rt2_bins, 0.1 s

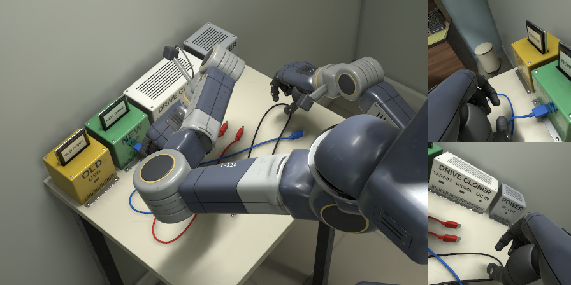R 465 9 90, 24 14 -96, 97 3 25, 11, tips 15 28 125, 15 65 126, 6 43 74, -10 40 66, -22 39 59. L 536 288 86, 29 18 -94, 24 -96 -11, 8, tips 18 -30 107, 18 -64 108, 7 -43 74, -10 -40 66, -21 -39 59. Base. Camera -226 610 1112, 53 -32 -78, -59 -80 -7

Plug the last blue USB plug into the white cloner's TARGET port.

0 120 123 122 122 140 113 225 128 128 128 128 128 128 128 128 128 128 128 128 128 128 128 128 128 128 128 128 128 233 128 128 128 128 128 128 128 128 128 128 128 128 128 128 128 128 128 128
